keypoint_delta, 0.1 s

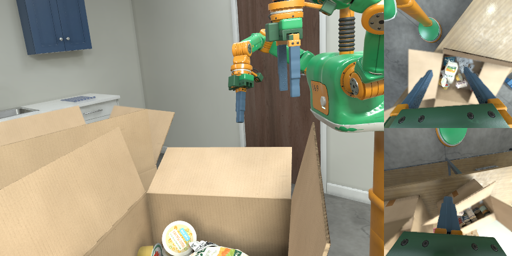R 128 256 1075, -14 92 -37, 55 -24 -80, 0. L 193 116 727, 0 100 0, 0 0 -100, 80. Camera 581, -2 24 97, 100 10 0

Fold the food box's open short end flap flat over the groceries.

R498523475495495485504491481 L500500499500500501500500501
